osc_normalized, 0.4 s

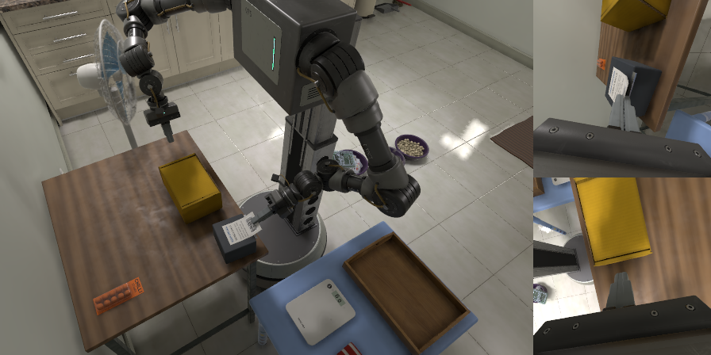R 412 -154 954, 0 34 -94, 100 1 0, 0. L 290 261 875, 89 -8 -46, -45 4 -89, 0. Base. Camera 598 782 1827, -35 -53 -77, -86 51 4

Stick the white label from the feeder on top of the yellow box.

[0.000, 0.000, 0.000, 0.000, 0.000, 0.000, 1.00, -0.105, 0.008, 0.280, -0.005, -0.009, -0.014, 1.00, 0.000, 0.000, 0.000]
